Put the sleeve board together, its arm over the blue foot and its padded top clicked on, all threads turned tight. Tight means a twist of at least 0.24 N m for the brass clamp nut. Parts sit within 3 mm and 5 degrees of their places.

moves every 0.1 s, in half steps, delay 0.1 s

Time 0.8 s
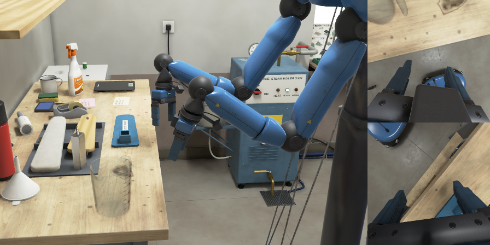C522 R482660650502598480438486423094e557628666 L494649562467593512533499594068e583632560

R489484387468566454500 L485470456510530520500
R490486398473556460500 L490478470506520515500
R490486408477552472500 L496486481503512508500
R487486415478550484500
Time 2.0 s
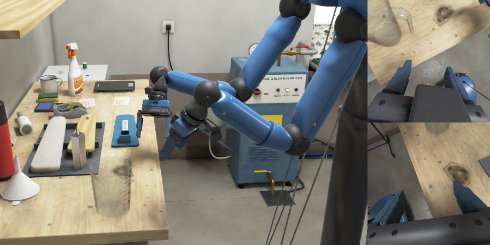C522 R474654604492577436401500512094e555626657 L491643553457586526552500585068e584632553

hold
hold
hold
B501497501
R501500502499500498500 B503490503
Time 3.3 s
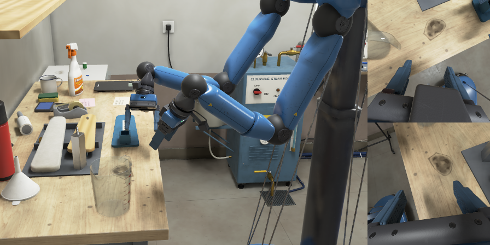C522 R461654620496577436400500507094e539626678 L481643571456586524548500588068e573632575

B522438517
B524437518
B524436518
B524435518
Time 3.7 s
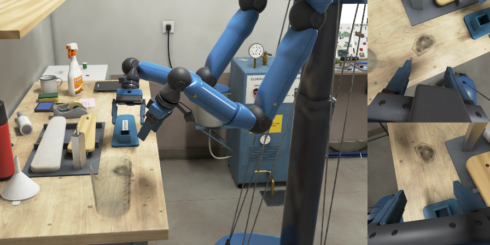C522 R447654637499577436400500501094e521626698 L469643588454586522543500590068e561632597

B523436518
B522438517
B521442516
B520445515
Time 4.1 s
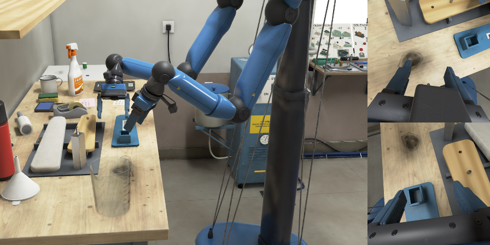C522 R429654655503577436400500495094e498626723 L454643608453586519537500593068e544632625

B518450514
B516456513
B514462511
L502500496500500500500 B511468509
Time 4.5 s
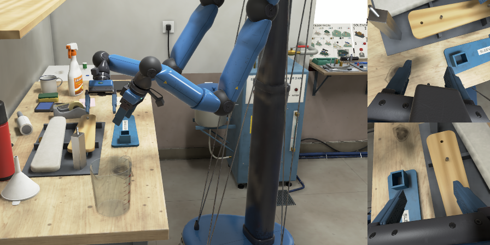C522 R416654666506576436400500491094e483626736 L443643620453586517533500594068e533632640

B508476507
B506484504
L505498496 B503491502
hold
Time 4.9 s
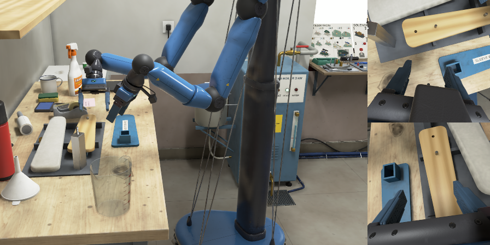C522 R410654671507576436401500489094e477626741 L437643626453587516532500595068e528632646

hold
hold
hold
hold
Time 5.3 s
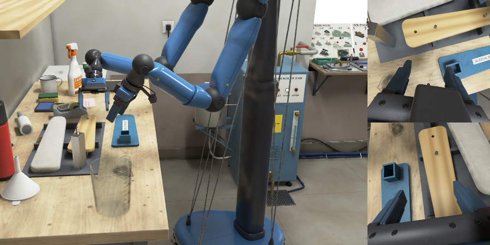C522 R411654671507577436401500489094e477626741 L438643625452586516531500595068e529632646

hold
R491510477 L501500487
R484520452 L503500468
R484524445 L502500449
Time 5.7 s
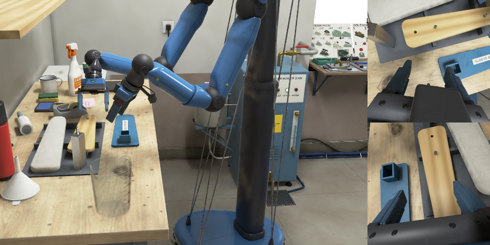C522 R409655668507576436401500489094e475624738 L438643624452587516531500595068e528632644

R485522449 L497502438
R483522453 L486502431
R482522456 L475502429
R487516465 L463500436500498500500
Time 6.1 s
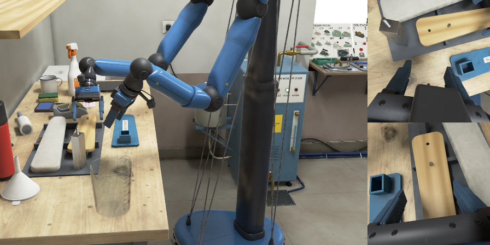C522 R406660657508577436401500489094e471620734 L437643611452586516532500595068e525629639

R492510476 L452500446
R496506488 L445500456
L442500465
L447500479
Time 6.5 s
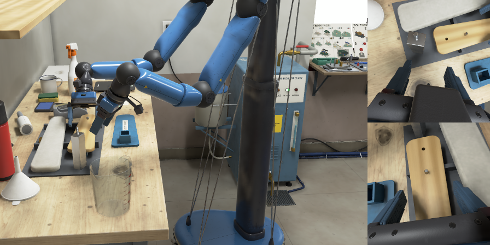C522 R404663652507577436401500489094e468616730 L427644599453587516531499595068e516622631

L457500489
L466500495
L476498495498498501500
L489498498
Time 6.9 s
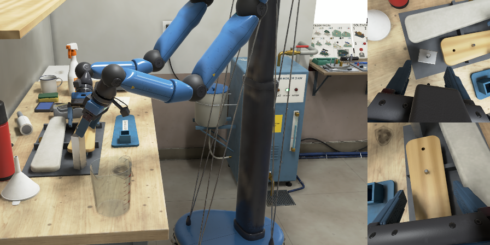C522 R404663652507577436401500489094e468616730 L416644595453587516531499595068e509614627

hold
hold
hold
hold
hold
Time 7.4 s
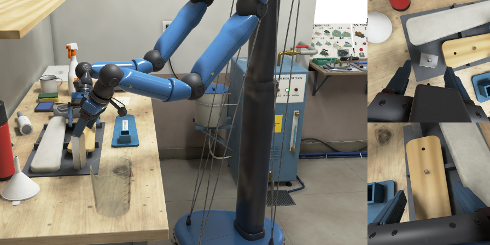C522 R404663652507577436401500489094e468616730 L415644595452586515530500595068e508614627

L488516504
R500500500 L475534506
R502512499 L473536507
R500526497 L478530507
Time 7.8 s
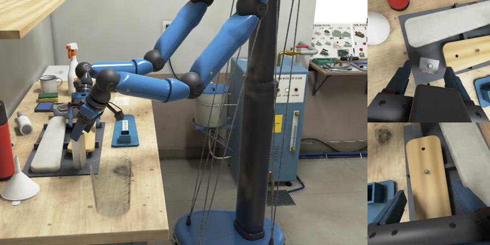C522 R404664652507577436401500489094e468616730 L411650596452587515530500595068e506613628

R502532499 L482534506
R500528500 L486536505499500498500
R500526500 L491532504
R501522502 L492522503
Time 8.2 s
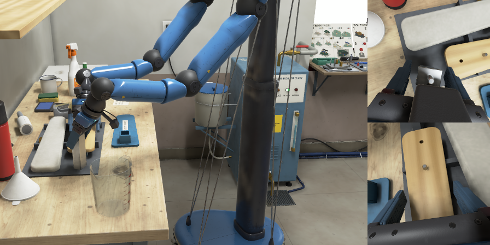C522 R404670651507577436401500489094e468616730 L408657597453587515531500595068e505612628

R501514502 L497512502
hold
R500498500
R500498500500500500460 L500498500500500500460
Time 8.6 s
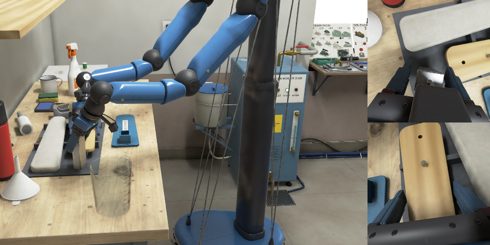C522 R404673652507577436401500489094e468616730 L407659597453587515530500595068e504611628

R500498500500500500460 L500500500500500500460
R500500500500500500460 L500500500500500500460
R500500500500500500460 L501500502500500500460
R500500500500500500490 L500500500500500500460
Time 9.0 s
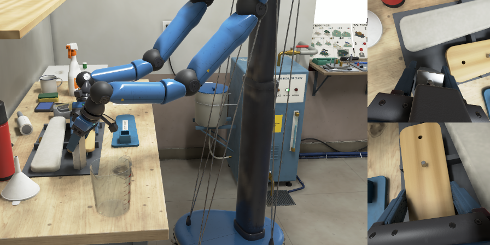C522 R404673652507577436401500489083e467615730 L407659597453587515530500595044e504611628

R502500499500500500490 L500500500500500500490
R502498499500500500490 L500498500500500500490
L500498500501500502490
hold
hold
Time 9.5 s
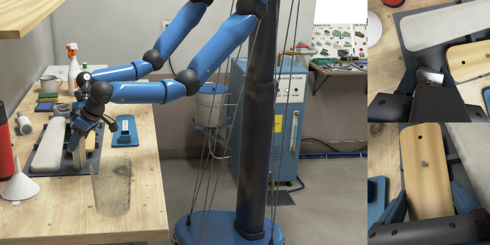C522 R404673652507577436401500489083e468616730 L407659597453587515530500595044e504611628

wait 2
R500476500 L500478500
R501448504 L507456502500500500500
R505424524 L536448508498494501500
R511414549 L570454518500486500500
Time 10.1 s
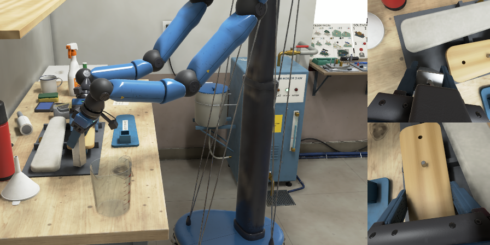C522 R404668652507577436401500489083e468616730 L407655597453587515530500595044e504611628

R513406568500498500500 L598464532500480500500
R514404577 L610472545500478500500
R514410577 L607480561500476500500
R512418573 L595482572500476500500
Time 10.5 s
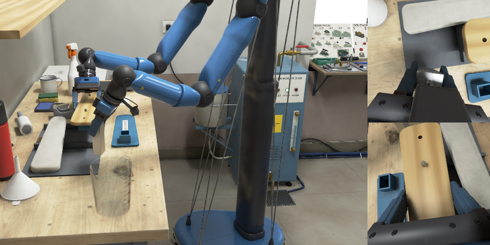C522 R406648665507577437401500489083e471621737 L427647603451587508517500599044e520626637

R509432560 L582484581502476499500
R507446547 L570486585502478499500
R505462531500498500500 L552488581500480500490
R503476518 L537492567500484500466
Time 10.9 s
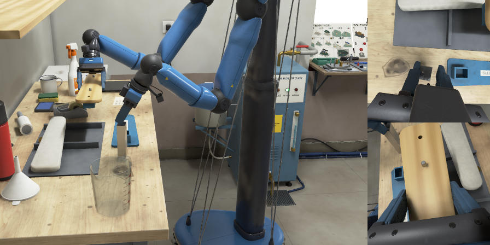C522 R408633678507577437401500488083e471622742 L445643621450587499499500600034e536635649

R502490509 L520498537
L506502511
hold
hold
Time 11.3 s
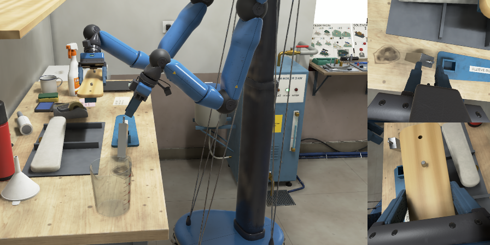C522 R409630681508577437401500488083e470622742 L450642630450586495492501600014e541637654

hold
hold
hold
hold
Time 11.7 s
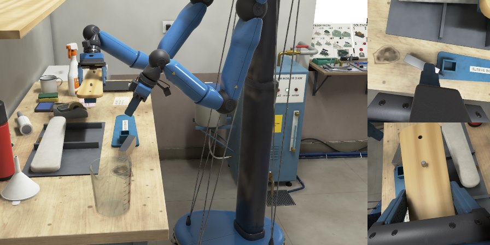C522 R408630681508577437401500488083e470622742 L450642630450587496492500600000e541637654

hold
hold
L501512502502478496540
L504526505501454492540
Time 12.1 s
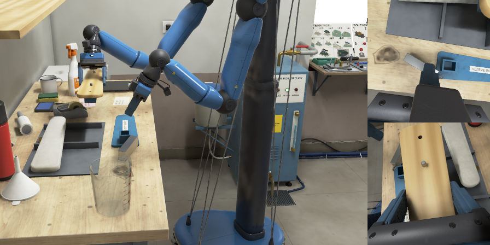C522 R408630681508577437401500488083e470622742 L450642630450587496492500600000e541637654

L506534508503438488540
L508540511507426485540
L507544512508420487540
L507546512510418490540
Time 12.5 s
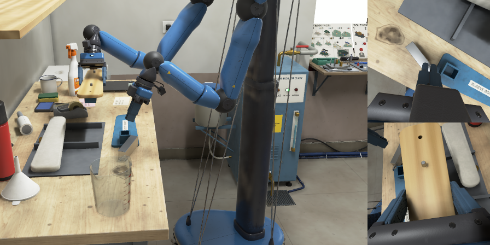C522 R409630681508577437401500488083e470622742 L451650631464591479449500586011e540637657

L508544514511422492532
L508536514512430493500
L507526512511448494500
L503518508508466497500
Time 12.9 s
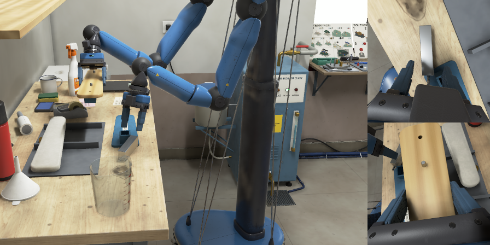C522 R408630681508577437401500488083e470622742 L452660634486595471410500543058e534635659

L502508503503482500500
hold
L501498502500500500500
hold
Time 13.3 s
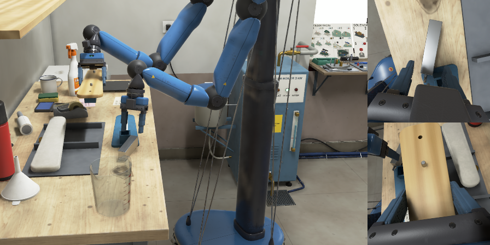C522 R408630681508577437401500488083e470622742 L452662635492596472404499527058e532635659

L500502497
L498516487
L494532475
L493534473
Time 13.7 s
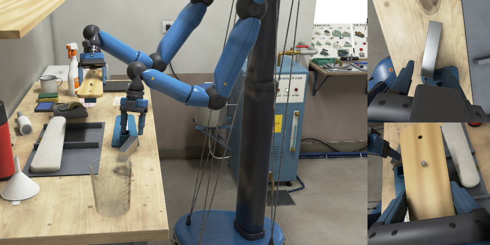C522 R408630681508577437401500488083e470622742 L452665633492596472404500528058e532635658

L495530479
L495532484500500500500
L498536487
L497530490
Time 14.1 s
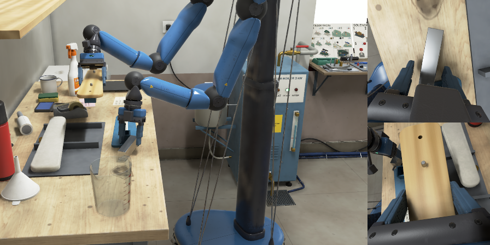C522 R408630681508577437401500488083e470622742 L451672629492596473404500528058e532635657

L500524493
L499512496
hold
hold
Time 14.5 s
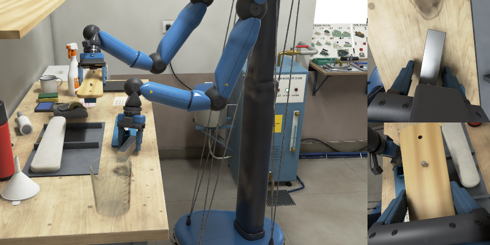C522 R408630681508577437401500488083e470622742 L450677627492596473404500528058e532635656

L501498502500500500460
L501500502500500500460
L500500500500500500460
hold
L500498500500500500460
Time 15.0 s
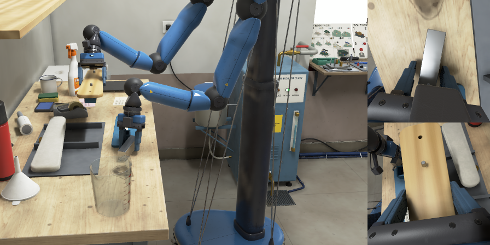C522 R408630681508577437401500488083e470622742 L450677627492596473404500528035e532635656

L501498502500500500464
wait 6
L503498500
hold
hold
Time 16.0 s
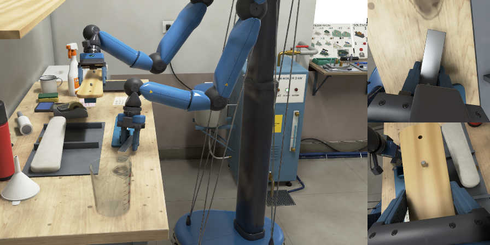C522 R408630681508577437401500488083e470622742 L450677627492596473404500528034e532635656

hold
L500476507513496498500
L499454516528492494500
L495432524543488501500
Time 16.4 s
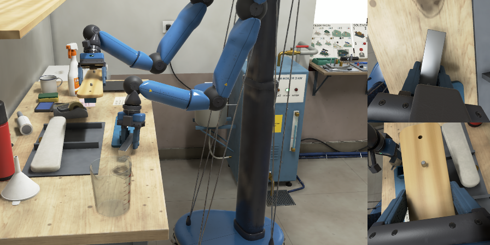C522 R408630681508577437401500488083e470622742 L450674628494598480403499526034e531634656

L491418532553484508500
L484420539558482515500
L484436542557480517500
L486448542559480513500
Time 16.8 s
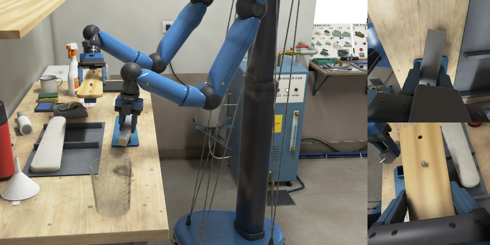C522 R408630681508577437401500488083e470622742 L448659636487598518402485511034e526632650

L488456541561482505500
L490466540562486497500
L492472536561492492500
L492476533559496489500
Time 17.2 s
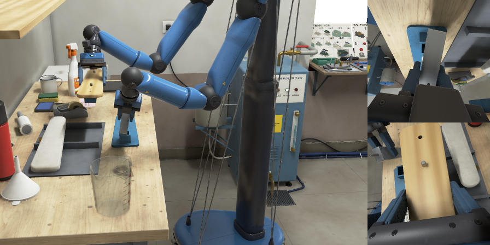C522 R408630681508577437401500488083e470622742 L445650646482577562402485490034e524630643

L495478531556500488500
L497482527553502491500
L497484520547502493500
L499488513535502497500
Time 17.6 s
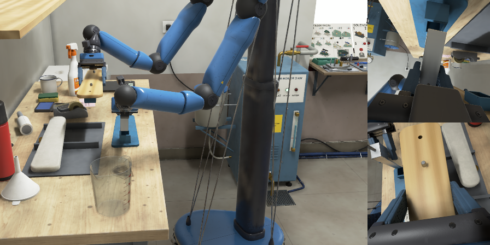C522 R408630681508577437401500488083e470622742 L444647651487551585401497487034e522628640

L500490507524502499500
hold
L501496502504500499500
hold
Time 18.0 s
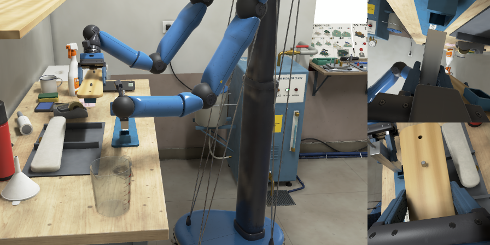C522 R408630681508577437401500488083e470622742 L443646652489538592401500488034e520626638

hold
L501508502503502500500
L501520502504502499500
L501524502
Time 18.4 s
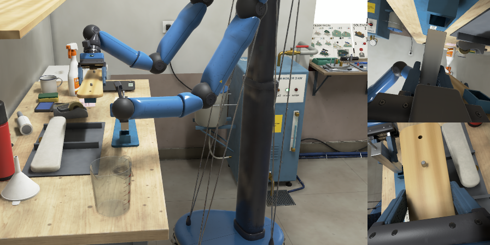C522 R408630681508577437401500488083e470622742 L444648653490536593401500489034e520626638

L501522502
L501522502
L503520500
L503514500
